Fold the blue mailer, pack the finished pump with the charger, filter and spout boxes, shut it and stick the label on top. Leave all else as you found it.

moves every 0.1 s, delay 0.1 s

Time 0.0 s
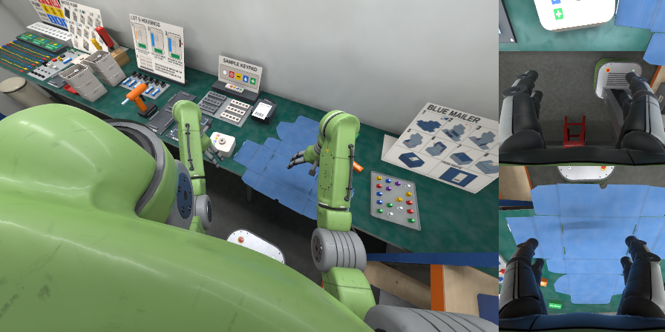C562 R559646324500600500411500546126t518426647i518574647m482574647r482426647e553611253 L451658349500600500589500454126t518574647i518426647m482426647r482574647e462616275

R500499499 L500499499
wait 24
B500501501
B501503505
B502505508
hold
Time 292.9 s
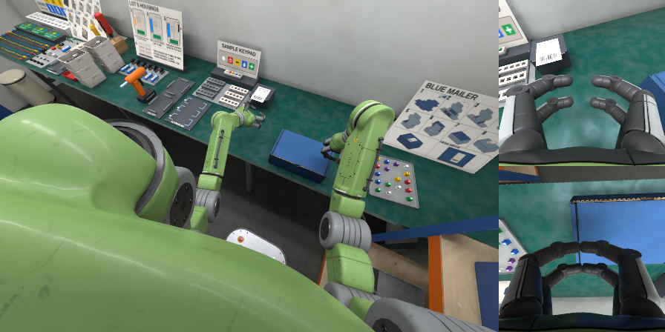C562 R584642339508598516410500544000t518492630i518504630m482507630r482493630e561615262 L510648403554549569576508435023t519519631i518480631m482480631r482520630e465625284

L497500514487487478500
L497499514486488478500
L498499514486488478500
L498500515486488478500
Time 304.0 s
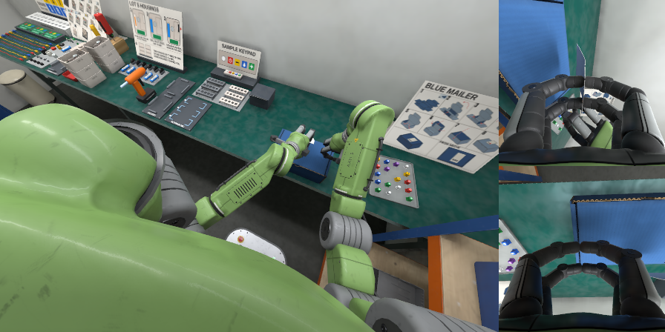C562 R584642339508598516410500544000t518492630i518505630m482506630r482493630e561614262 L555629350556549567522414545000t518508629i518496628m482495629r482507630e457609264

L498499499
hold
Rt500502499
Lt501490492m499513491r499481485
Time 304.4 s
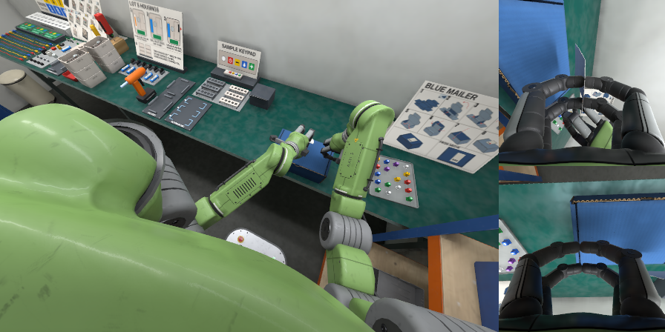C562 R584642339508598516410500544000t518492630i518505630m482506630r482493630e561614262 L554629351556549567522414545000t518508629i518496628m482495629r482507630e457609264

hold
R501498499500495500500 L504501498e503504503
R505495500499483499500 L515504495e509510507
R509493501498472498500 L522509494
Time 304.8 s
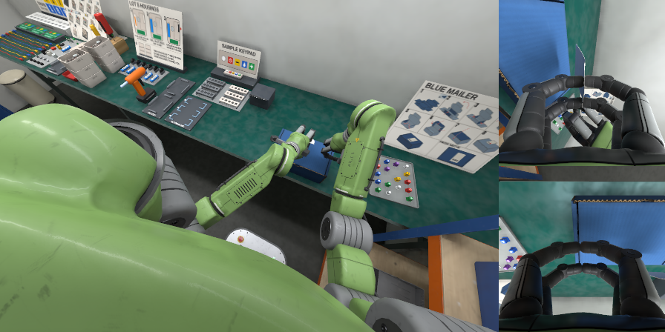C562 R585641339507598516408500538000t518492630i518505630m482506630r482493630e561614262 L556630350556549567522414545000t519508629i518496628m482495629r482507630e458609265

R511491502498468498500 L522520495499500501500
R510491502498467498500 L518528497
R510491502498467497500 L509528499499500500500
R509491502498466497500 L502524500499500500500
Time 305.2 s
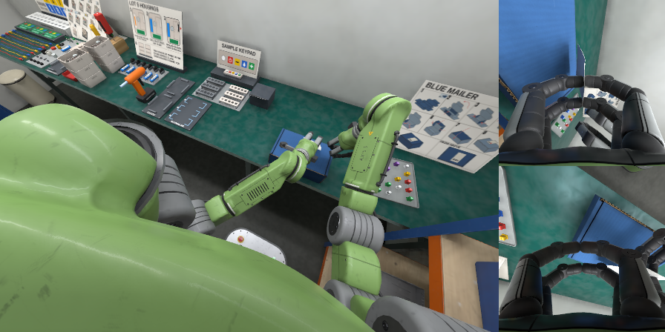C562 R589638340502599515401504490000t518492630i518505630m482506630r482493630e564608264 L565639349555551566523414546000t519508629i518496628m482495629r482507630e463613269

R508491501499466498500 L499520500498500501500
R509491501499466498500 L499515500
R510491502499467498500
R510491502500467498500
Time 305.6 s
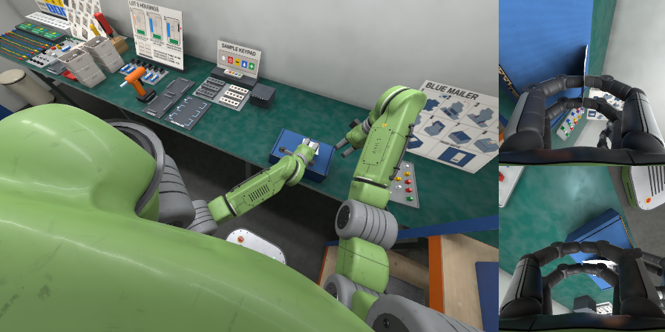C562 R593634341498599513419506442000t518492630i518505630m482506630r482493630e567601266 L565647349554553565524416548000t519508629i518496628m482495629r482507630e464616269

R509491502500467498500
R509491501500466499500 L499500499
R510491501501466499500
R509491502502467499500
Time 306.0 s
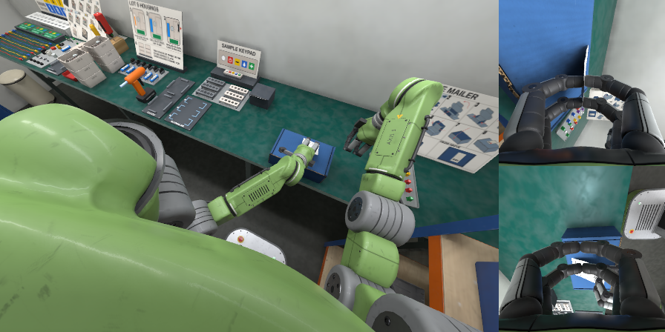C562 R598631342494599511458507410000t518492630i518505630m482506630r482493630e571594269 L565647349554552565524416548000t519508629i518496628m482495629r482507630e464616269

R509491502502467499500
R509491501502466499500t500501500
R509491501503466499500
R510491502503467499500t500501499
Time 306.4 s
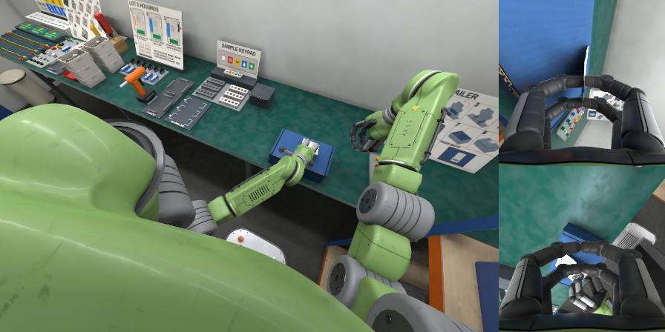C562 R602627343490599509508510401000t518492630i518505630m482506630r482493630e574587271 L565647349554552565524416548000t519508629i518496628m482495629r482507630e464616269

R510491502503467499500
R509491502503467500500
R509491501504467500500
R509491501504467500500 Li500514490m500514492
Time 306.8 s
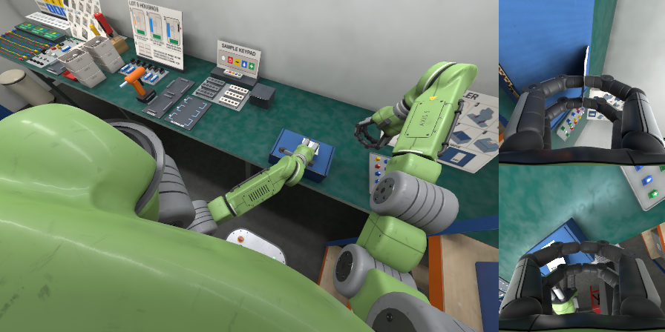C562 R606623345486599508555514418000t518492630i518505630m482506630r482493630e578579273 L565647349554552565524415548000t519508629i518496628m482495629r482507630e464616269

R509491501504466500500
R507492503505466500500e506492505 Le501510501
R503495505505467501500
R494501509504471501500
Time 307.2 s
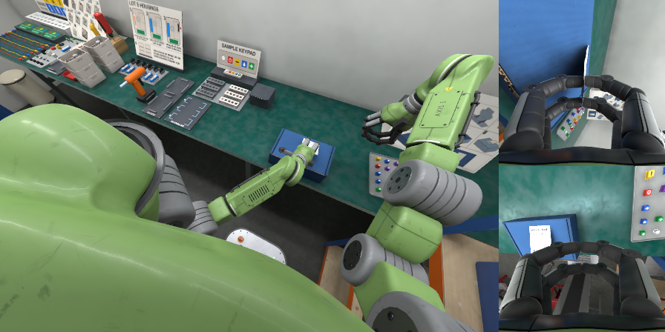C562 R610620346482598506588519456000t518492630i518505630m482506630r482493630e582572276 L565647349554552565524415548000t519508629i518496628m482495629r482507630e464617269

R478511515503480500500
R464521519502490500500
R458524520501496500500
R456525520
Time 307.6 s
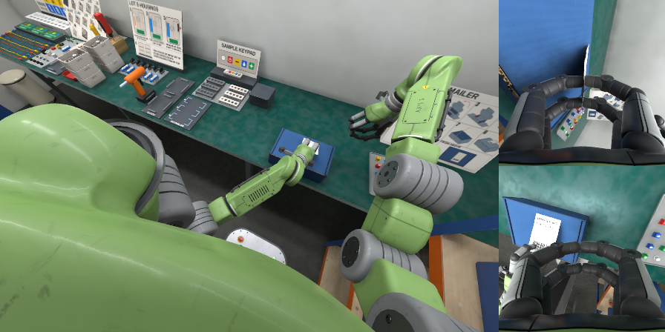C562 R599626353479598504596521481000t518492630i518505630m482506630r482493630e579574281 L565647349554552565524416548000t519508629i518496628m482495629r482507630e464618269

R456526520
R457526520
R458525520
R461523518
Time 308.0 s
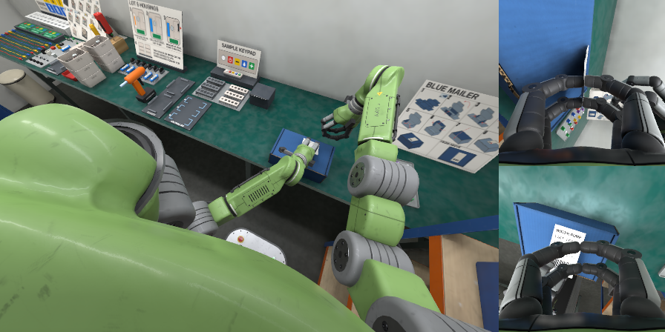C562 R580638362480598503596521482000t518492630i518505630m482506630r482493630e571583286 L565647349554552565524415548000t519508629i518496628m482495629r482507630e464618269

R469518514
R479512509
R490504504
hold
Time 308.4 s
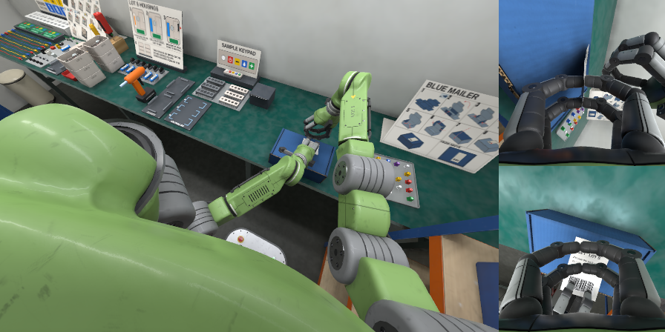C562 R568645368480598503596521482000t518492630i518505630m482506630r482493630e565587290 L565647349554552565524416548000t519508629i518496628m482495629r482507630e464618269

hold
hold
hold
hold
L501499500
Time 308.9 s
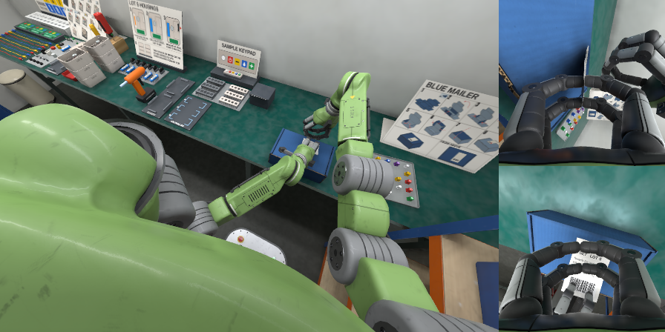C562 R568645368480598504596521481000t518492630i518505630m482506630r482493630e565588290 L565647349554552565524416548000t519508629i518496628m482495629r482507630e464618269

hold
L500500499
hold
hold
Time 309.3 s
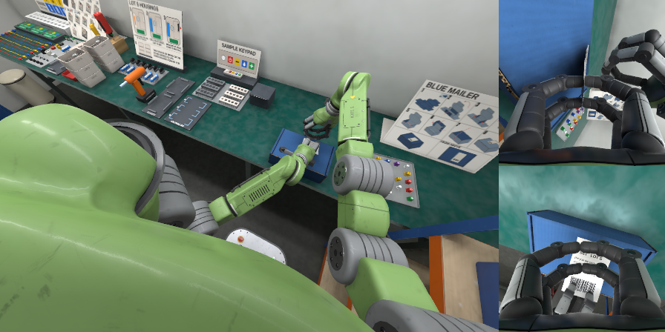C562 R568645368480598504596521481000t518492630i518505630m482506630r482493630e565588290 L565647349554552565524416548000t519508629i518496628m482495629r482507630e464618269

R498514496e499515497 Le501499501
R497527493
R497526493
R498517496
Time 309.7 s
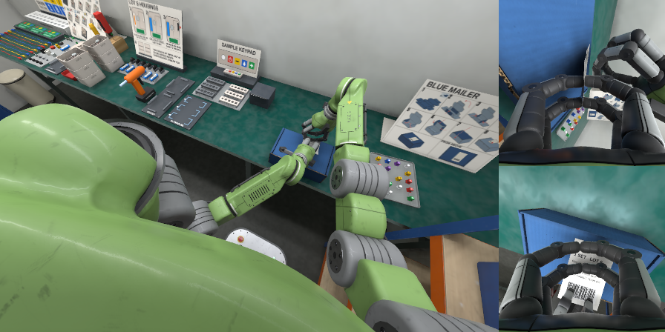C562 R568651367480598504596521481000t518492630i518505630m482506630r482493630e564592289 L565646349554553565524416548000t519508629i518496628m482495629r482507630e464617269

R499513497t500502500
R500508498
R500504498m500499499
R499504498t500502499r500502499
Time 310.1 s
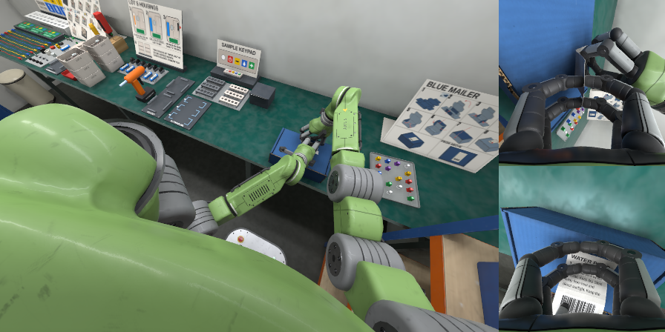C562 R568656366480598504596521481000t518492630i518505630m482506629r482493630e564595288 L565646349554553565524416548000t519508629i518496628m482495629r482507630e464617269

hold
hold
Rt500501499r500501499 Lt499495496i500507496m500507497r500490493
Lt500500501i500501500m500501500r500499500
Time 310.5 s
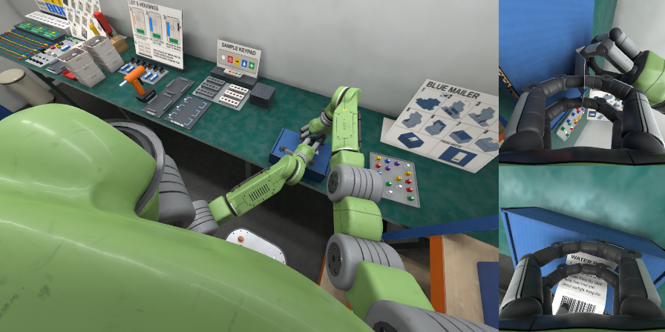C562 R568656366480598504596520481000t518492630i518505630m482506629r482493630e564595288 L565646350554553565524416548000t519508629i518496628m482495629r482507630e465617269

Lt500501500i500499500m500499500r500501500
Lt500502500i500498500m500498500r500502500
Rr500502499 Lt500502499i500498499m500498499r500502499
Lt500503500i500497500m500497500r500503500
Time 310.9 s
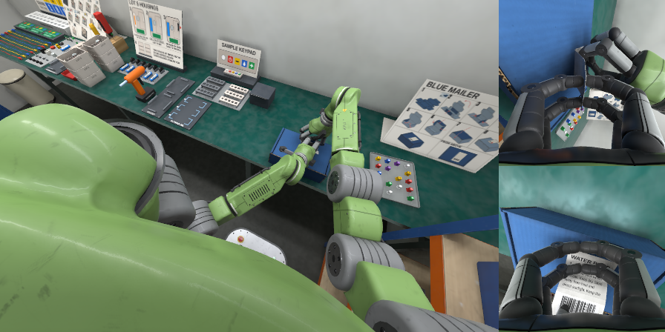C562 R568656366480598504596520481000t518492630i518505630m482506629r482493630e564595288 L565646350555552565524415548000t519510629i518495629m482494630r482508630e465617269

Lt500505500i500492500m500491500r500506500
Lt500504501i500492502m500490501
Lm500491501
Lm500494501
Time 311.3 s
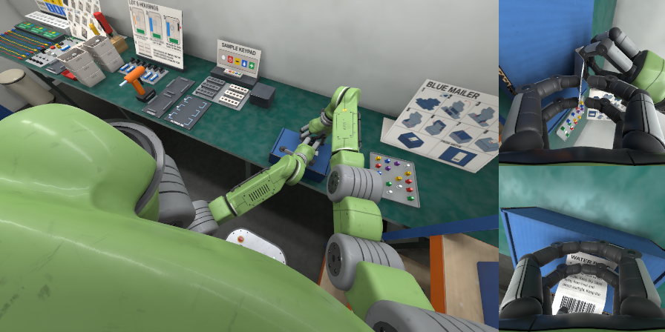C562 R568656366480598504596520481000t518492630i518505630m482506629r482493630e564595288 L565646349555552565524415548010t519514629i518489629m482487630r482513630e465617269

Lt499500501r500501501
hold
L497498493
L492497482i500499500m500501500
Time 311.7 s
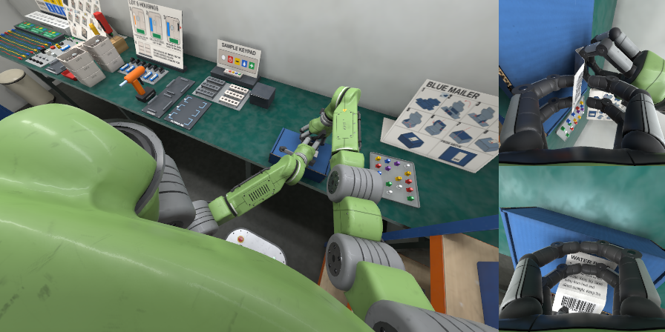C562 R568656366480598504596520481000t518492630i518505630m482506629r482493630e564595288 L565646350555552565524415548013t518515630i518486630m482481631r482515631e465617269

L487495474m500502500
L486492471m500503500
L487490474m500503500
L489490477
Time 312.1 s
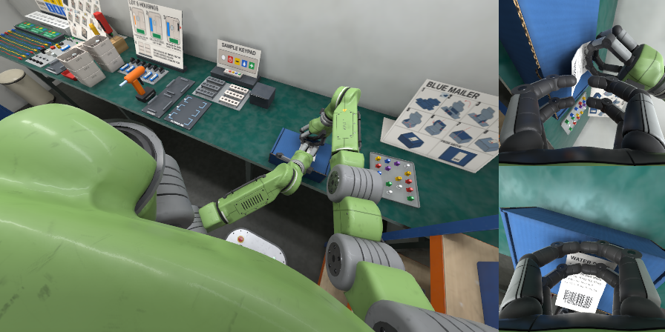C562 R568656367480598504596520481000t518492630i518505630m482506629r482493630e564595288 L560644340555552565524415548014t518515631i518485630m482483631r482515631e457616266

L492493483
L497496492
L500499498
hold
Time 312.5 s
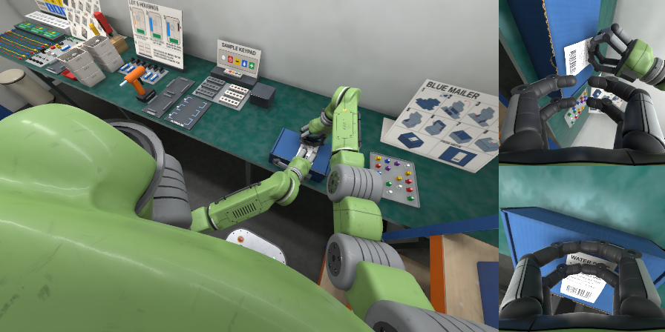C562 R568656367480598504596520481000t518492630i518505630m482506629r482493630e564595288 L557641333555552565524415548014t518515631i518485630m482485631r482515631e451615264

hold
hold
L488500505
L475500511
Rt500501499 L466499517499499499500
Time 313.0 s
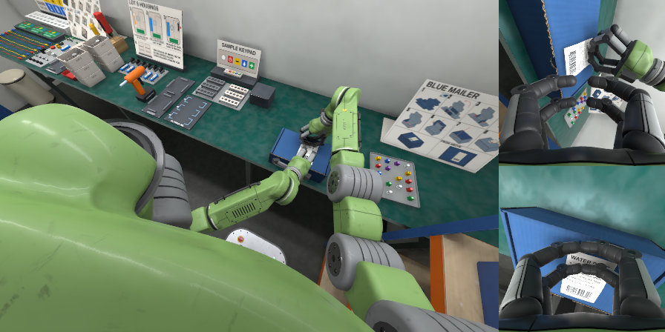C562 R568656367480598504596520481000t518492630i518505630m482506629r482493630e564595288 L555641334555552565524416548014t518515631i518485630m482485631r482515631e450614263

L462499521498497497500
Rm500499500 L462499524496493495500
L464499527493489492500
L468500528489485489500
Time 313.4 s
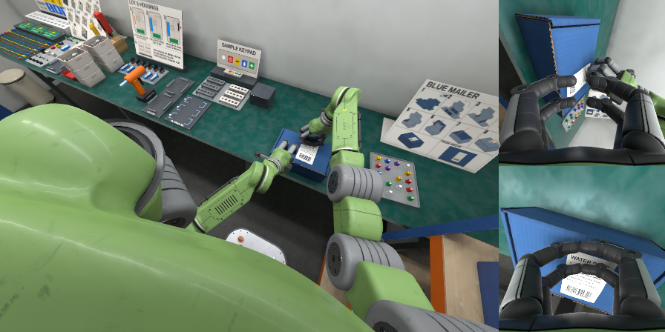C562 R568656367480598504596520481000t518492630i518505630m482506629r482493630e564595288 L539641343554553566518417552014t518515631i518485630m482485631r482515631e445615255

L472500528488483487500
L478499523490485489500
R499503497 L484499517492489492500
R496503492 L491499509496494496500
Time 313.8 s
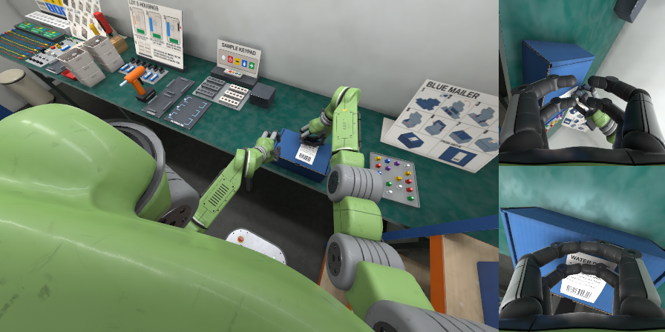C562 R568656367480598504596520481000t518492630i518505630m482506629r482493630e564595288 L527641354548555568490426566014t518515631i518485630m482485631r482515631e449616251

R493503485
R491503481
R491503481
R491503481
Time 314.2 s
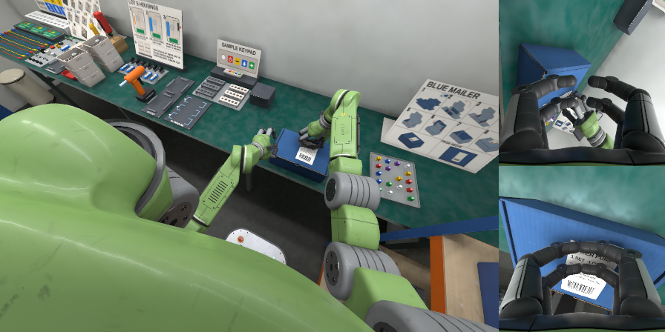C562 R566656362480598505596520482000t518491630i518504630m482506629r482493630e563599283 L524641357547555569484429568014t518515631i518485630m482485631r482515631e450616251

R491504481
R492503482
R492502482
R492501482r500503499
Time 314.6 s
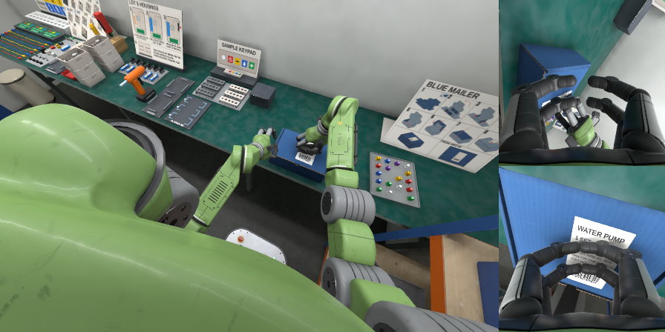C562 R562657355480598505596520482000t518491630i518504630m482506629r482493630e560603276 L524641357547555569484429568014t518515631i518485630m482485631r482515631e451616251

R493498483
R498488489
R502480496
R502486499
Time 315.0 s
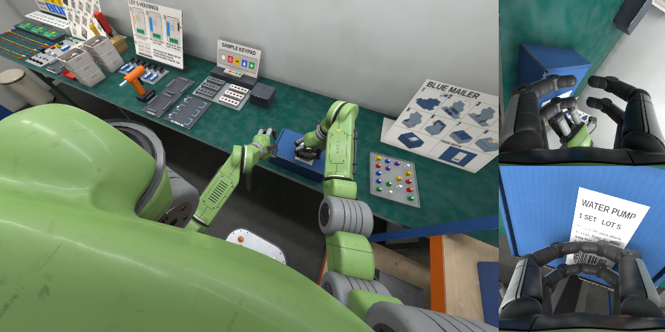C562 R560655349480598505596521482000t518491630i518505630m482506629r482493630e559605271 L524641357547555569484429568014t518515631i518485630m482485631r482515631e451616252

R501495500
hold
hold
hold
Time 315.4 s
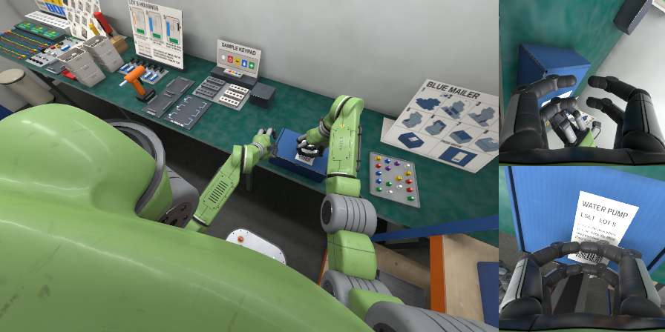C562 R560651349480598504596521481000t518491630i518505630m482506629r482493630e559603271 L524641357547555569484429568014t518515631i518485630m482485631r482515631e450616251

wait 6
Rm500498499
hold
hold
Rt500502499
R501499498 Lt500503500i500497500m500497500r500503500
R506495495t500497500i500504500m500504500r500496499 L496495499t500509500i500491500m500492500r500509500
R513491492t500488501i500514501m500515501r500486501 L492490499t500510501i500490500m500490500r500510500
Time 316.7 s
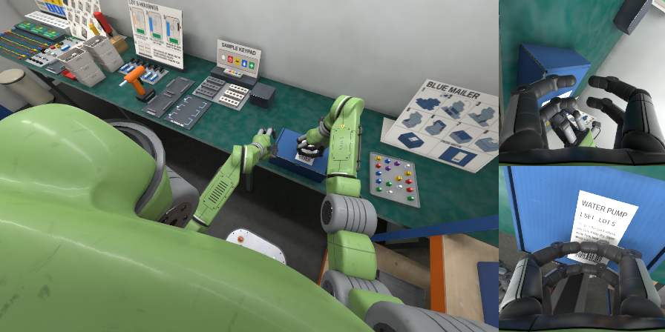C562 R561651348480598504596521481000t518492630i518505630m482506629r482493630e559603271 L524641357547556569484429568017t518517631i518484630m482483631r482516631e450616251

R519487490t500483501i500521501m500521501r500480501 L489485499
R523484488t500485501i500518501m500518501r500483501 L486482499t500503500
R525483486t500492500m500510500 L484480499
R526483486 L483479500
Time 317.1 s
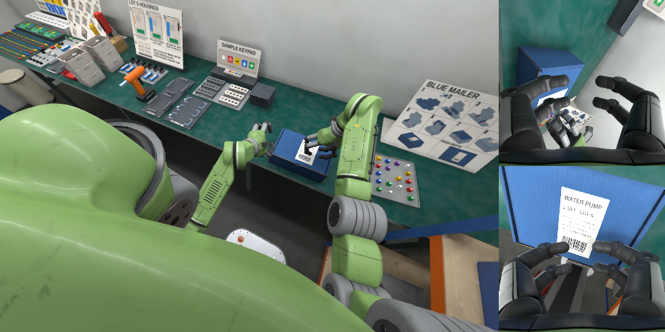C562 R570645344479598505596521481033t518475631i518524631m482525631r482475631e562600269 L519634357547555569484428568034t518525631i518475630m482475631r482525631e451619250

R526483486i500501500r500499500 L483479500
R525483486t500501500m500499500r500501500 L483479500
R523484487 L485482499
R520486489 L488485499
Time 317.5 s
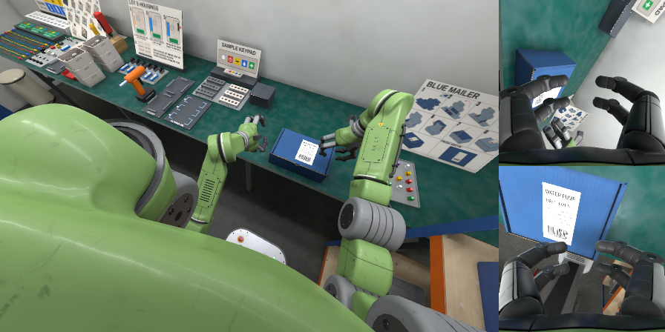C562 R581638338479598505596521482036t518474631i518526631m482527630r482473631e566595266 L511625357547555569484428568035t518525631i518475630m482474631r482525631e455628251

R516489491 L491488500
R510492494r500501500 L494492500
R505496497 L496496499
hold
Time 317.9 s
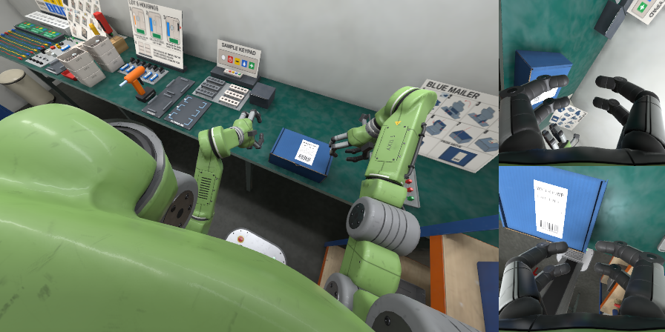C562 R587634335479598504596521481036t518474631i518526631m482526630r482474631e569591264 L508621357547555569484428568035t518525631i518475630m482474631r482525631e457631254

Rm500499500 Le506518516
Le506518516
Le506518516
Le506518516
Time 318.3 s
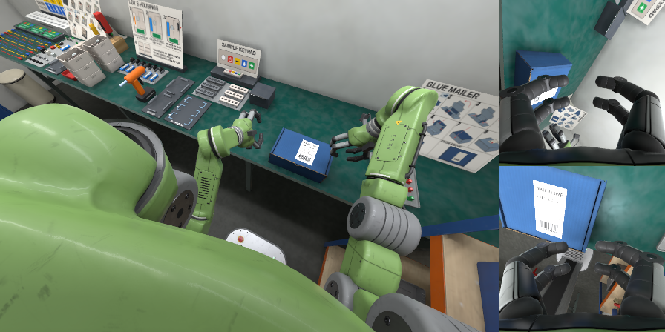C562 R587634335480598504596521481036t518474631i518526631m482526630r482474631e569591265 L508621357547555569484429568035t518525631i518475630m482474631r482525631e458631254

Le505518516
hold
hold
hold
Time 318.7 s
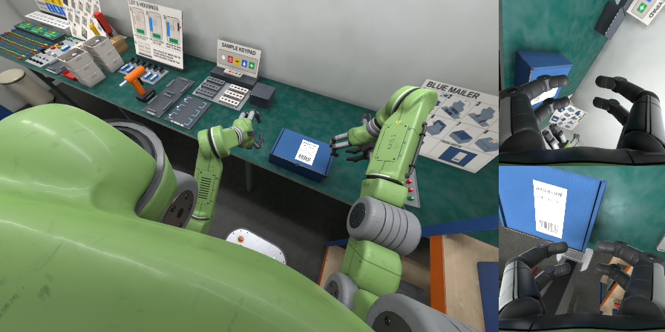C562 R587634335480598504596521481036t518474631i518526631m482525630r482474631e569591265 L508621357547555569484429568035t518525631i518475630m482474631r482525631e458631254

done
